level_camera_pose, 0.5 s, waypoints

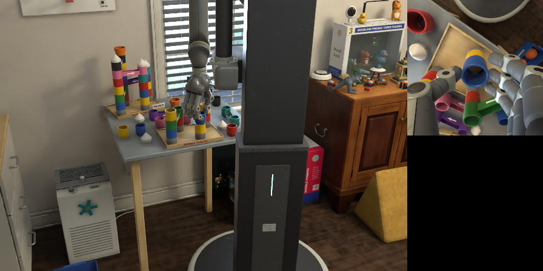R -23 675 1675, 0 100 0, -64 0 -77, 43, tips 0 -34 176, 30 30 178, 0 32 179, -30 30 178. Base. Camera 1526, -1 42 91, 100 1 0
R494669669500600500436500423043t500500500i500500500m500500500r500500500 B500500500

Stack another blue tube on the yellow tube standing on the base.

R494671669500600500436500423028t500503499i500499500m500498500r500499500
